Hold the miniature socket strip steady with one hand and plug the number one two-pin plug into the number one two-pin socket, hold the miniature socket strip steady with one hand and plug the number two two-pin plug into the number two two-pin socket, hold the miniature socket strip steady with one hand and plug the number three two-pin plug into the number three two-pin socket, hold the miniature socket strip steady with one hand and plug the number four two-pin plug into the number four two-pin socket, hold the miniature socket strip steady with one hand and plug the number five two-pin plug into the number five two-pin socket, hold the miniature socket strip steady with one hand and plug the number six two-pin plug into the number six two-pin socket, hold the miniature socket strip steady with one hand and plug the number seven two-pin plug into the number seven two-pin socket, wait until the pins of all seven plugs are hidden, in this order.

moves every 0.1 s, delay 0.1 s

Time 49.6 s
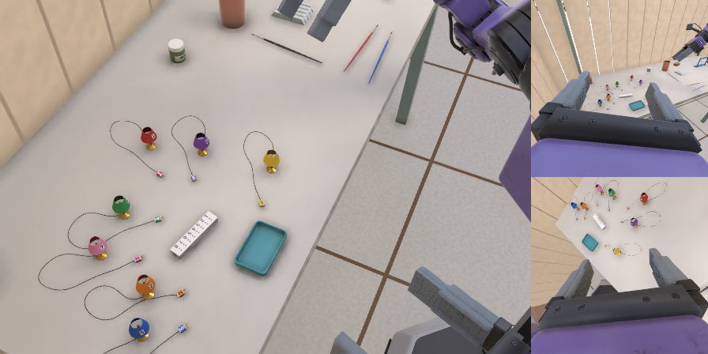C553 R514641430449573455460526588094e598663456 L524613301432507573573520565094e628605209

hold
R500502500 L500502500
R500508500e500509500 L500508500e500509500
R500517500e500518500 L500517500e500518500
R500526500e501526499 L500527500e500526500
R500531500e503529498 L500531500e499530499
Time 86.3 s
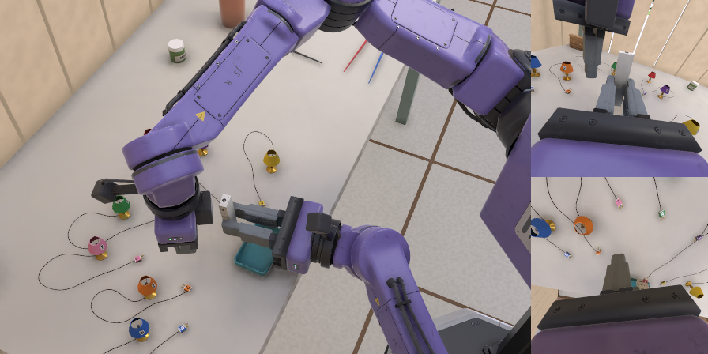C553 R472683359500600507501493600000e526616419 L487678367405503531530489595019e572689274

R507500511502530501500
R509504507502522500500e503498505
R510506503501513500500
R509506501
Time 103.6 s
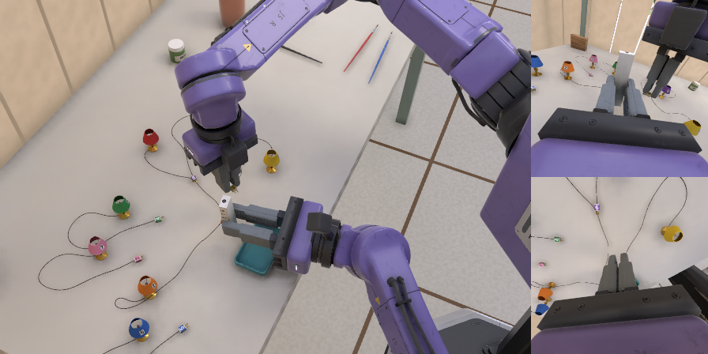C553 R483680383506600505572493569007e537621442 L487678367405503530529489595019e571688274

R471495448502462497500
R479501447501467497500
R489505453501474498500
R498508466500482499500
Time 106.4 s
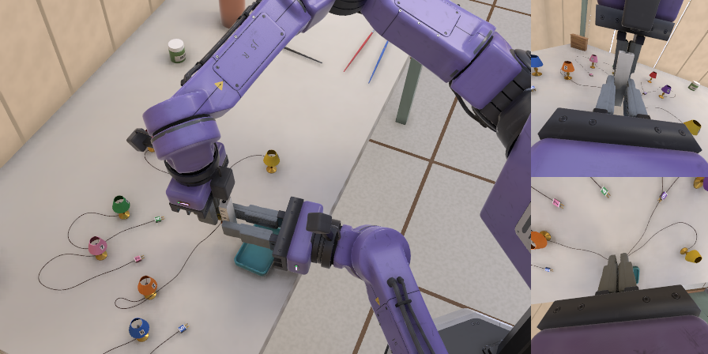C553 R481681370507599510531489595007e530618430 L487678367405503530529489595019e571688274

R506500498499500500500
R506500498
R505500498
R504500498500500500500
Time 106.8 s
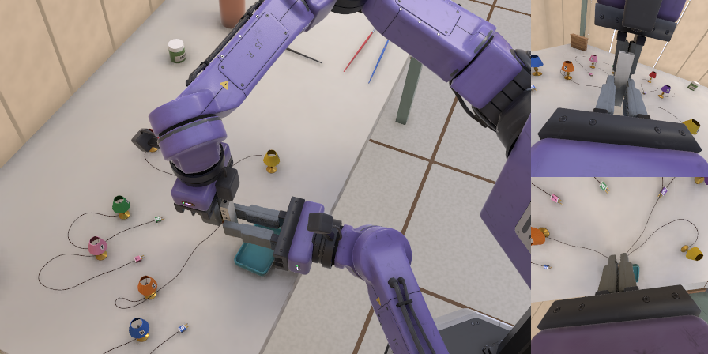C553 R482681370506599509531490595007e530618431 L487678367405503530529489595019e572688274

hold
hold
hold
R502500499500500499514
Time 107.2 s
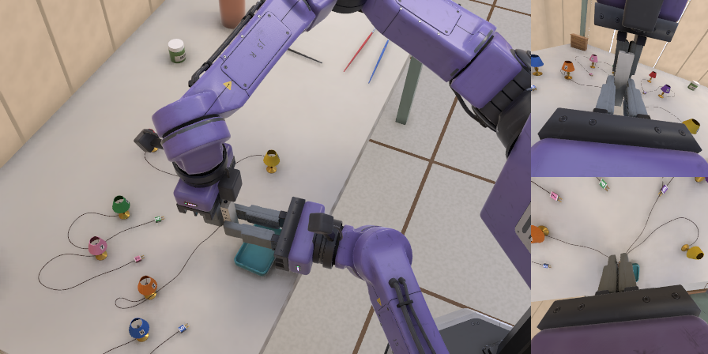C553 R483681370505599509531489595007e530618431 L487678367405503530529489595019e572688274

R502500499500500499513
hold
hold
R500499500
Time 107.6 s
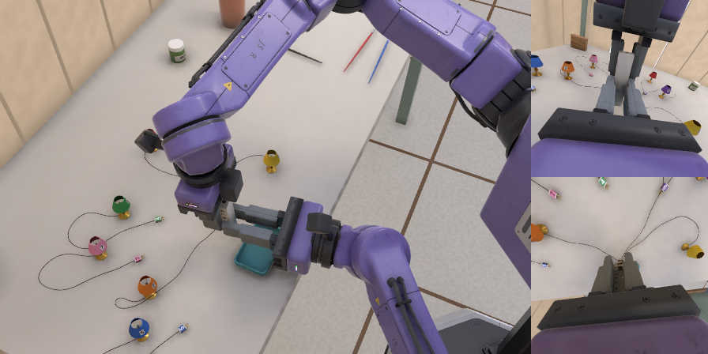C553 R483681370506599509531489595020e530618431 L486678367405503530529489595019e571688274

R498497501
R494494501
R485491503499496500500
R476490505498491500500
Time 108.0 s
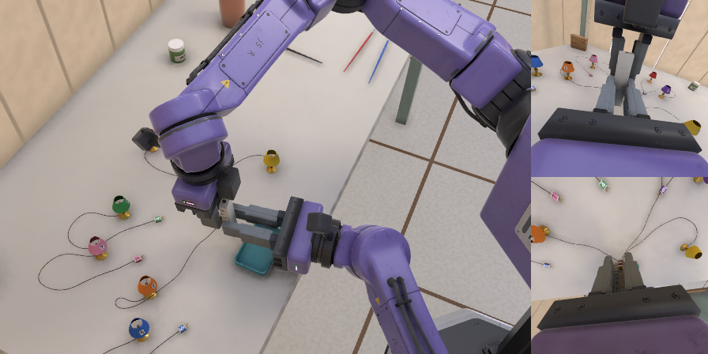C553 R481679370506599509530489595020e530617430 L487678367405503530529489595019e571688274

R465496508497483501500
R459503510496475502500
R455511511495468502500
R455515511495464502500
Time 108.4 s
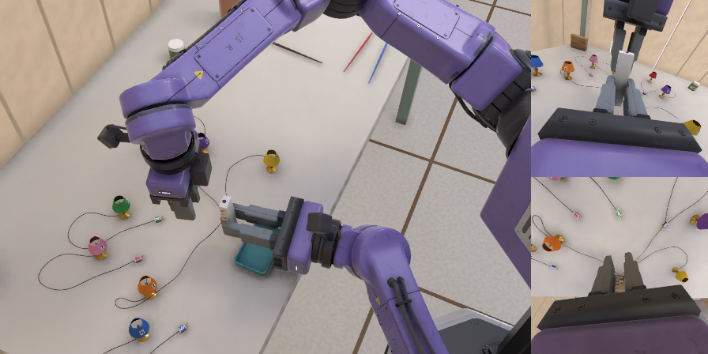C553 R468679373504600506505494600020e528618427 L487678367405503530529489595019e571688274

R458519510495466502500
R465520508495471502500
R476518506497480502500e494508492
R487514503498489501500
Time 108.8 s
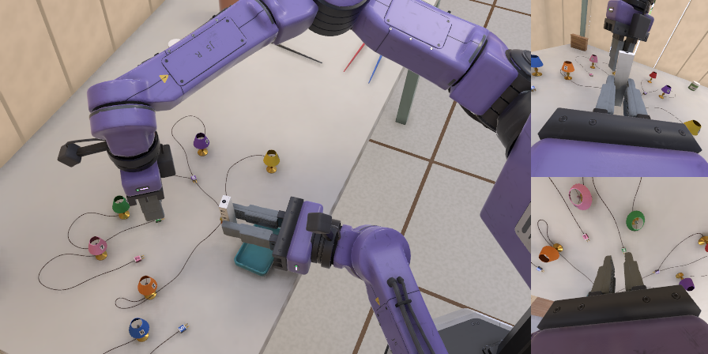C553 R456686376501600501470499595020e524623423 L486678367405503530529489595019e571688274

R494509501499495501500
hold
hold
hold
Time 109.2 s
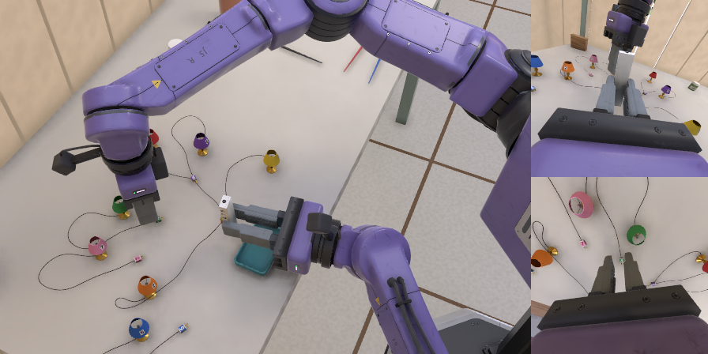C553 R454688377501600500466500594020e524623422 L487678367405503530529489595019e571688274

hold
R500504500
R500508501
R500514501
R500517501500500501500
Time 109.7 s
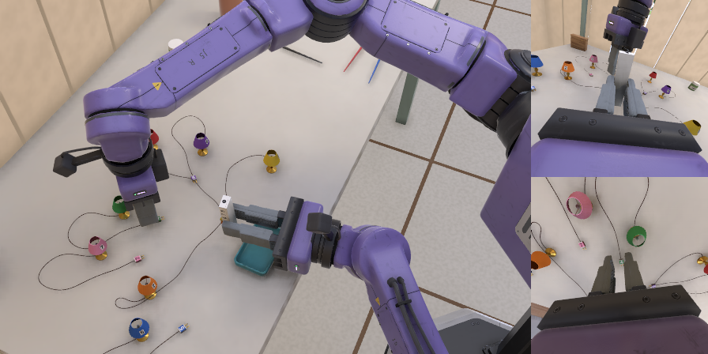C553 R454690377500600500466500594020e524624422 L487678367405503530529489595019e571688274

R500515501
R500512501
R501508500e500499499
R501506500
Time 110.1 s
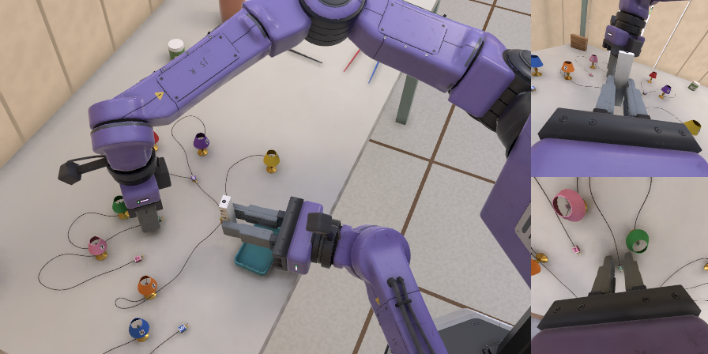C553 R454695377500600500466500594020e523626423 L487678367405503530529489595019e571688274

hold
hold
hold
R500502500500500500480
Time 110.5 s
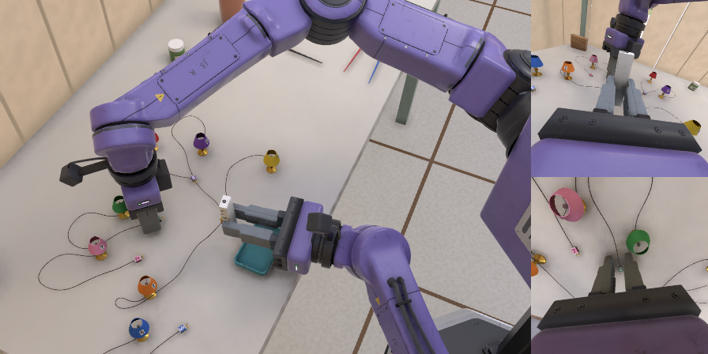C553 R454696377499600500466500594020e524626423 L487678367405503530529489595019e571688274

hold
R500502500
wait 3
R500501500
R500500500
R500496500
R501489499
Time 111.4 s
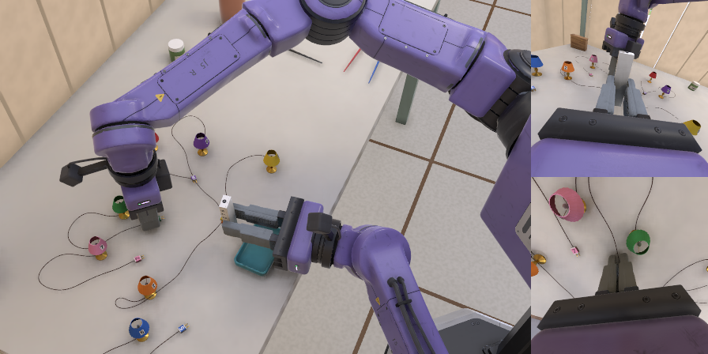C553 R454696377500600500466500594007e524626423 L487678367405503530529489595019e571688274

R504480496501504500500
R510473492502510499500
R518470485503519499500
R527472478505527499500
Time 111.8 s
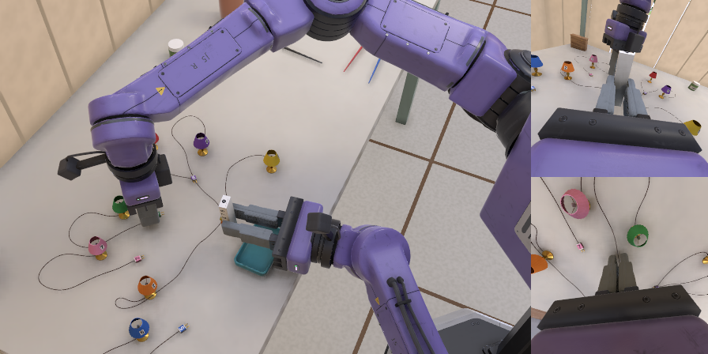C553 R456689376500600501472499596007e525622422 L487678367405503530529489595019e571688274

R533475473506534499500
R536477471507536498500
R535482473506533498500e503483488
R532489477505527499500
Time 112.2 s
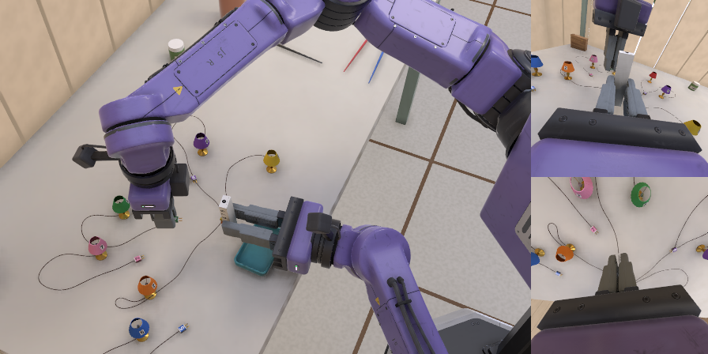C553 R467680367502600508510492599007e526616420 L487678367405503530529489595019e571688274

R526497484503518499500
R518502491501510499500
R511504496
hold
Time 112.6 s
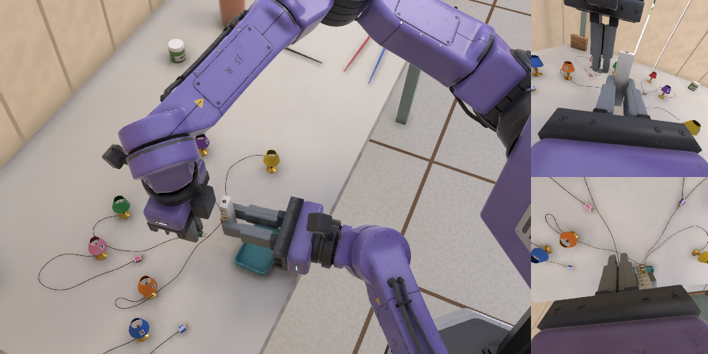C553 R475679361505599510530489595007e526614419 L487678367405503530529489595019e571688274

R502501499
hold
hold
hold
R503499506
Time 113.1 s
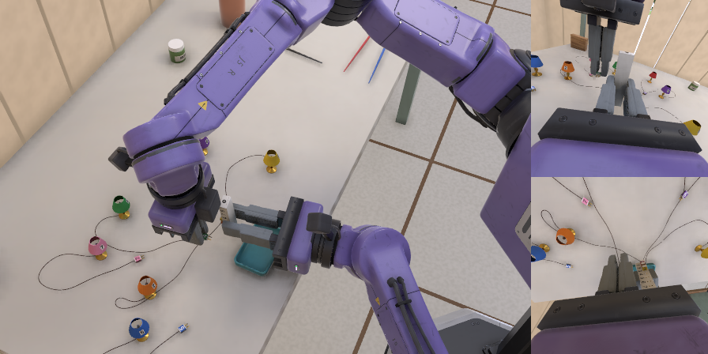C553 R476680361506599510531489594007e526614419 L487678367405503530529489595019e571688274

R506499512500501500500
R509498520
R511498524500501500500
R509497521
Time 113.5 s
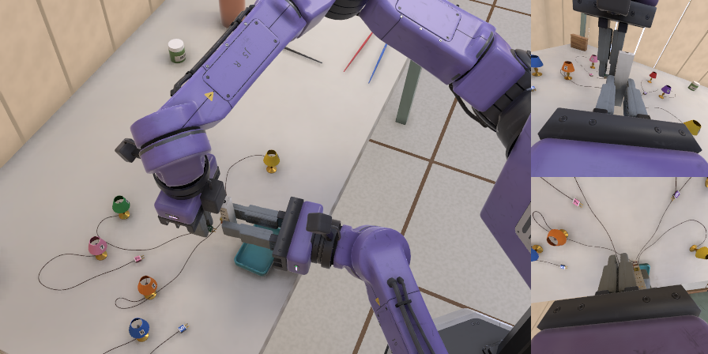C553 R478679366505599510532489594007e529615425 L487678367405503530529489595019e571688274

R507498515
R503498508
hold
R500500501
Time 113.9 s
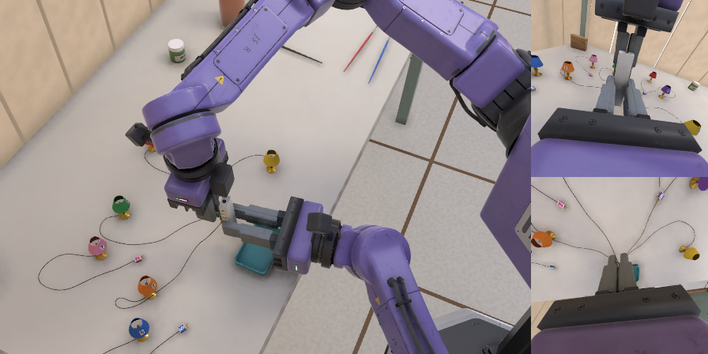C553 R480678370506599510532489594007e531615429 L487678367405503530529489595019e571688274

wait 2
R501500499500501500500
hold
R502500499
R503500499
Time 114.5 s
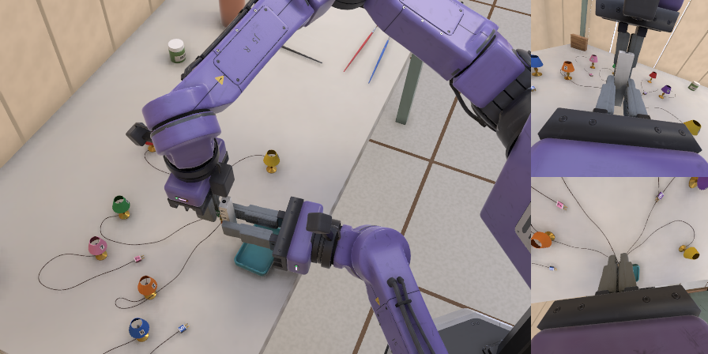C553 R480679370506599510533489594007e531615429 L487678367405503530529489595019e571688274

R504500499
R505500498
R505500498
R506500498
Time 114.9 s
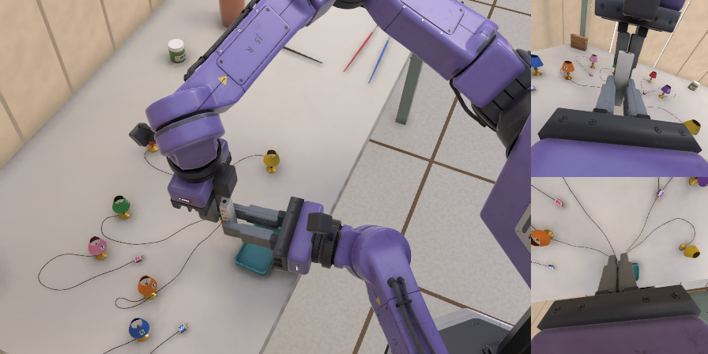C553 R481679370505599510533489594007e531615429 L487678367405503530529489595019e572688274

R506500498
R505500498
R504500498
hold
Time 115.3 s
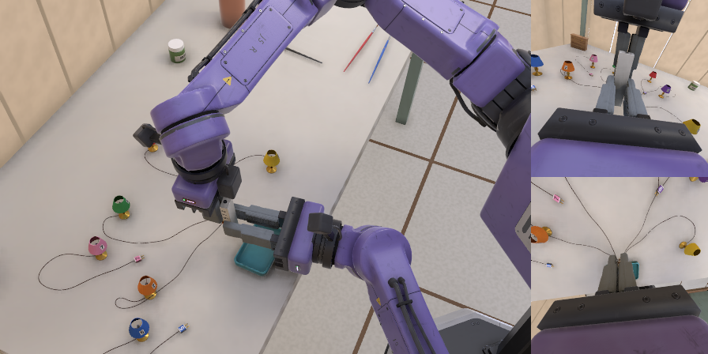C553 R483679370505599510533489594007e531615430 L487678367405503530529489595019e572688274

hold
hold
R502500499499500499514
R502500499499500499513
hold
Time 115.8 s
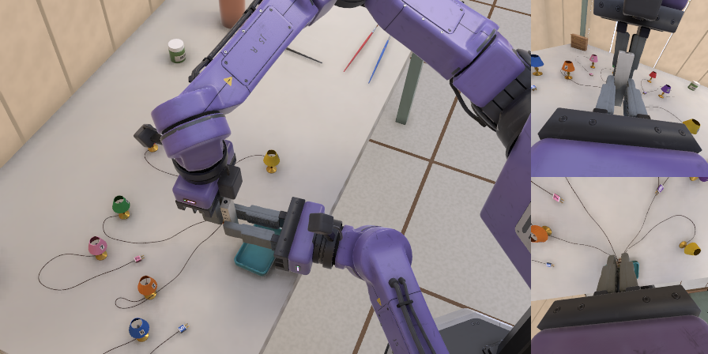C553 R483679369506599510533489594021e531615430 L487678367405503530529489595019e571688274

hold
R499498500
R497496500
R492492499500498501500
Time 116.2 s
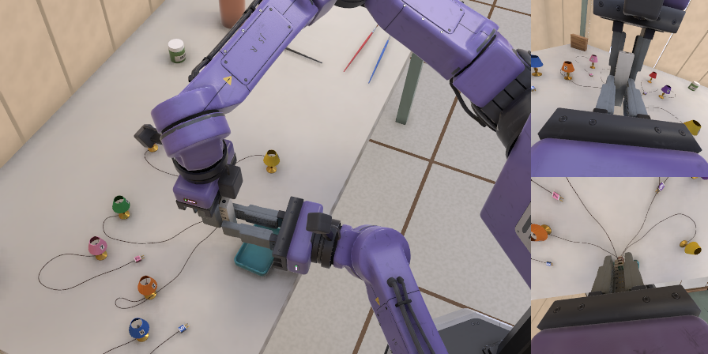C553 R483678369506599509533489594020e531615430 L487678367405503530529489595019e571688274

R486489495500495502500
R483490486498488505500 L503500501
R483496474497480507500 L507500503
R485502464495472510500 L511500506
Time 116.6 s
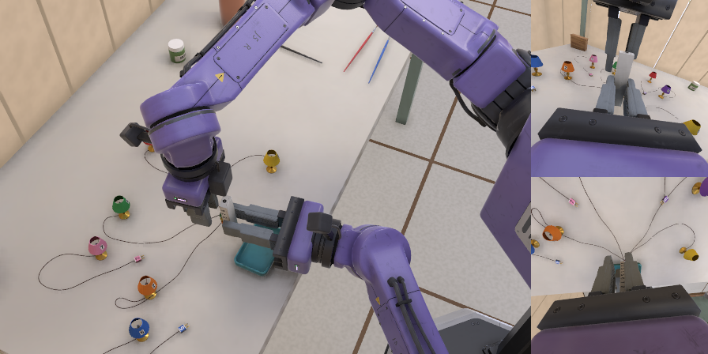C553 R478675365501600508522492597020e530614426 L487678367405503530529489595019e572688274

R488508457494468512500 L513499507
R490510452493465513500 L511499506e503505504
R492511450493464513500e492506487
R492511449493464513500e492507487
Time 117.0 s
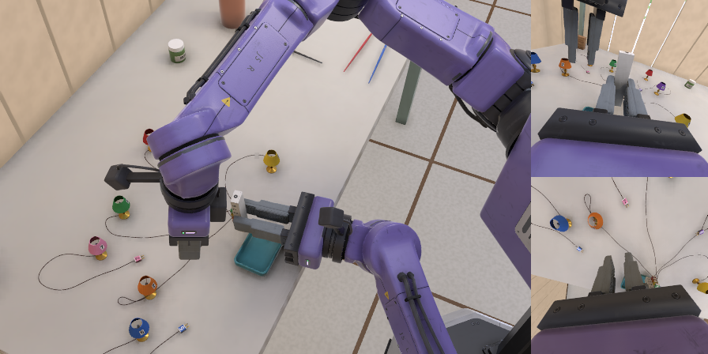C553 R473678350485599499483499599020e527615421 L491678369405503530529489595019e572690275

R493511449493464513500e492508487
R494514454493467512500
R495517462494473510500
R497519473496481507500
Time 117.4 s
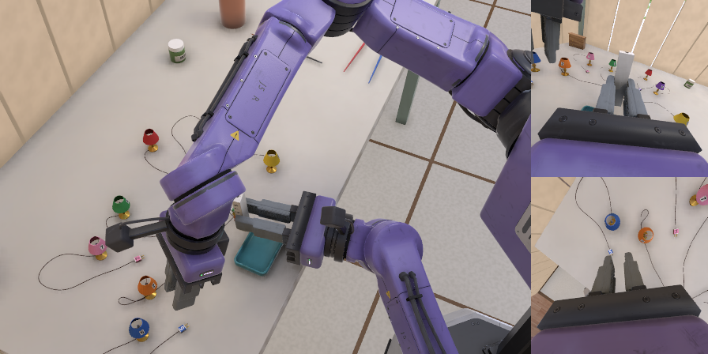C553 R471683335475596484447500585020e524619417 L491678369405503530529489595019e573690275

R499518484497489504500
R500514493
R500507498499498501500
R500503500
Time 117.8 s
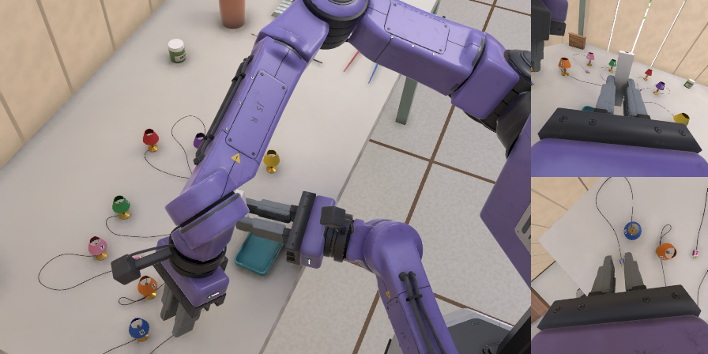C553 R470688331474594480439500579020e522622416 L491678369405503530529489595019e572690275

L501500500
hold
hold
R500503500500500500506
R499507500
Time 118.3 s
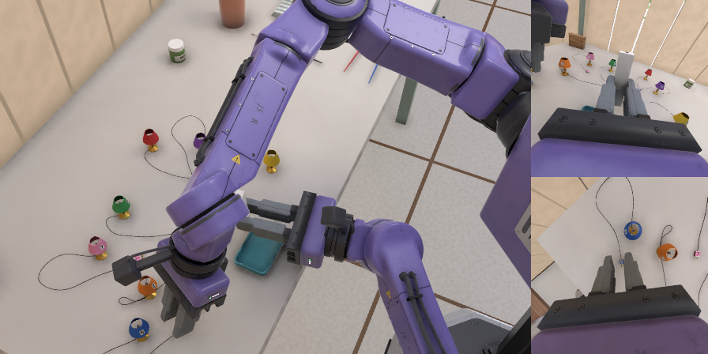C553 R470688331474594479439500579026e522622416 L491678369405503530529489595019e573690275

R498511499500500501500
R497514499
R498514499e499502498
R499512500499499500500e499500498
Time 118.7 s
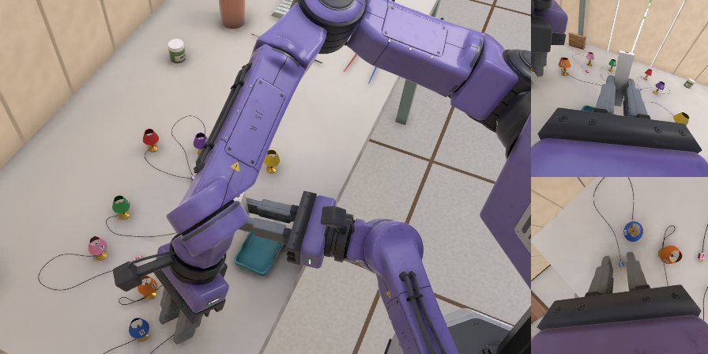C553 R470692330473594479439500579026e522623415 L491678369405503530529489595019e573690275

R500507500
R500504500
L500500500
hold
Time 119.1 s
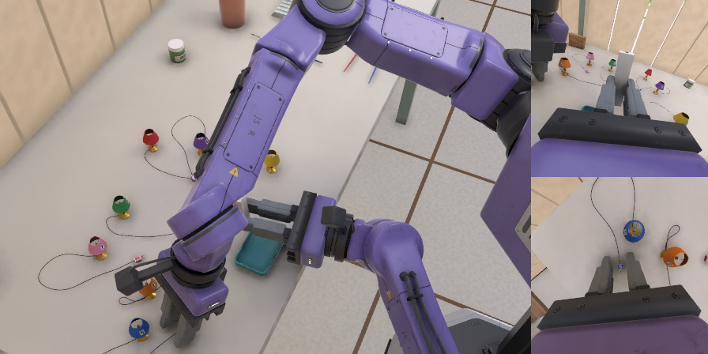C553 R470694330473594478438500578026e522623415 L491678369405503530529489595019e573689275

hold
R500501500500500500474
hold
hold
hold
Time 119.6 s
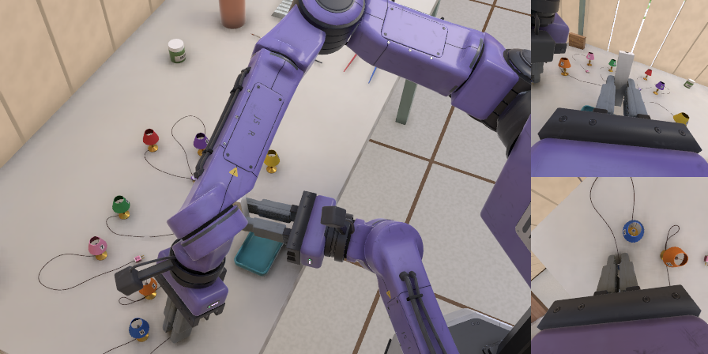C553 R469694330473594478438500578007e522623415 L491678369405503530529489595019e573689275

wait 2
R500500499
R500499499
R503497502
R507494506500498500500
R514493514500496500500
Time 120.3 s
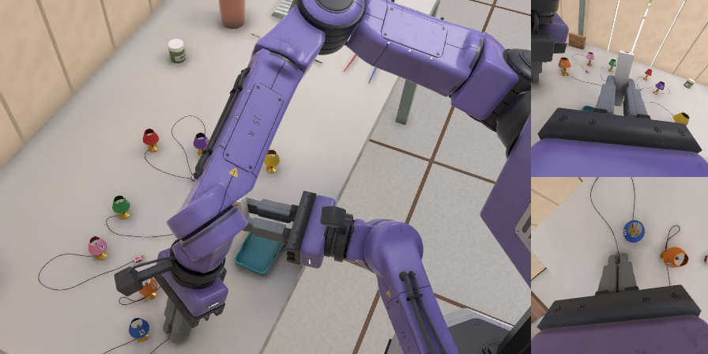C553 R470694331473594478438500578007e522623416 L491678369405503530529489595019e573689275

R522495521500493500500
R524499523500493500500
R520504519500494500500
R513506511
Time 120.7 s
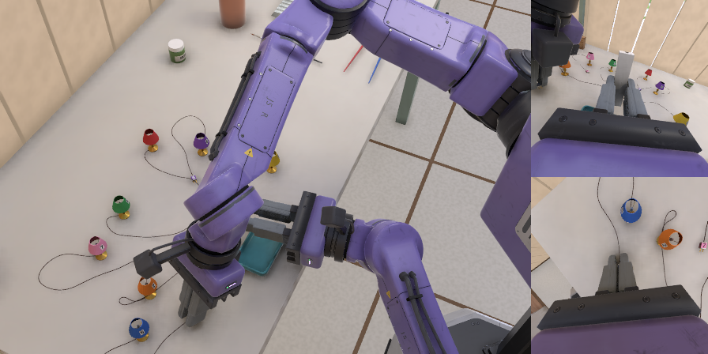C553 R477693337474594476432500574007e526623425 L491678369405503530529489595019e573689275

R506506505
hold
hold
hold
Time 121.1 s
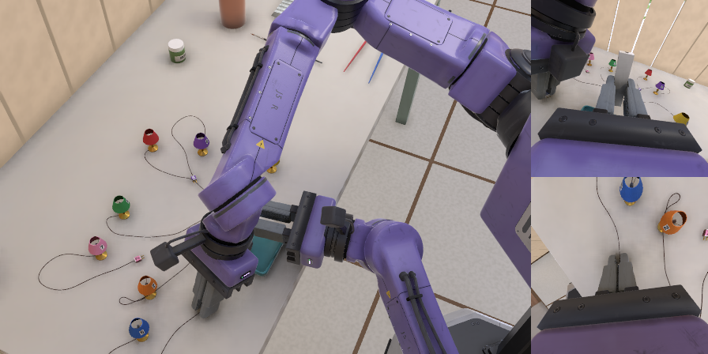C553 R479694339475594476431500572007e526623427 L491678369405503530529489595019e573689275

hold
R500500500501499500515
R500500500502500499513
R499500499506500494500
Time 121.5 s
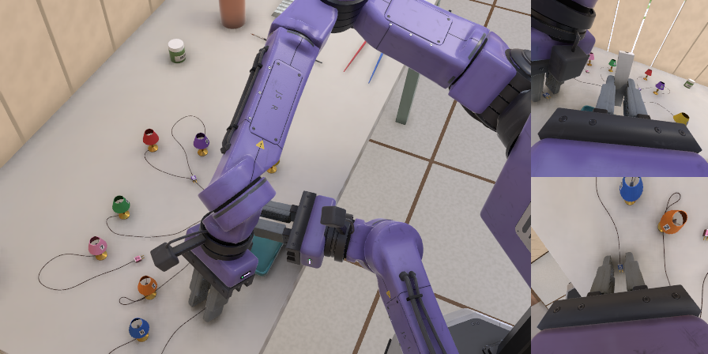C553 R479694339475594477431500572020e526623427 L491678369405503530529489595019e573689275

R498501499511500488500
R498502498516500484500
R498503497517500484500
R500503497512500488500
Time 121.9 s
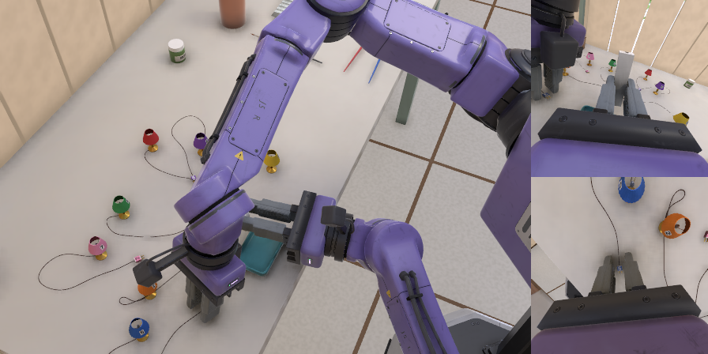C553 R478695339491599491431500572020e522621415 L491678369405503530529489595019e573689275

R500503498
hold
hold
R500502500500500500500
